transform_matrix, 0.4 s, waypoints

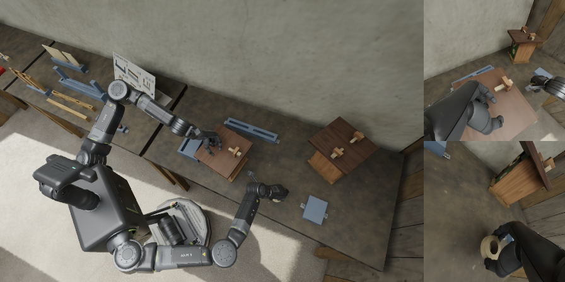R 644 -306 56, -4 -23 -97, 98 -19 1, 47, tips 17 22 124, 23 85 128, 4 82 125, -9 41 57, -21 40 52. L 500 -10 284, -9 -59 -80, -95 -17 24, 17, tips 15 -24 124, 15 -69 126, 6 -43 74, -10 -40 66, -21 -39 60. Base. Camera 352 -436 1251, 15 44 -89, 83 -54 -13
right matrix: 0.186 0.982 -0.038 0.644 0.955 -0.190 -0.229 -0.306 -0.232 0.006 -0.973 0.056; gripper: 0.047; thumb: 0.017 0.022 0.124; index: 0.023 0.085 0.128; middle: 0.004 0.082 0.125; ring: -0.009 0.041 0.057; little: -0.021 0.040 0.052
left matrix: 0.284 -0.954 -0.094 0.500 -0.785 -0.175 -0.594 -0.010 0.551 0.242 -0.799 0.284; gripper: 0.017; thumb: 0.015 -0.024 0.124; index: 0.015 -0.069 0.126; middle: 0.006 -0.043 0.074; ring: -0.010 -0.040 0.066; little: -0.021 -0.039 0.060
base: 0.000 0.000 0.000

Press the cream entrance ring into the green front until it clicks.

right matrix: 0.368 0.930 0.010 0.568 0.930 -0.368 -0.009 -0.329 -0.005 0.013 -1.000 0.076; gripper: 0.032; thumb: 0.015 0.057 0.111; index: 0.023 0.076 0.128; middle: 0.005 0.052 0.115; ring: -0.010 0.042 0.057; little: -0.021 0.041 0.051
left matrix: 0.283 -0.955 -0.093 0.499 -0.785 -0.175 -0.594 -0.011 0.551 0.241 -0.799 0.278; thumb: 0.015 -0.024 0.125; little: -0.021 -0.039 0.059
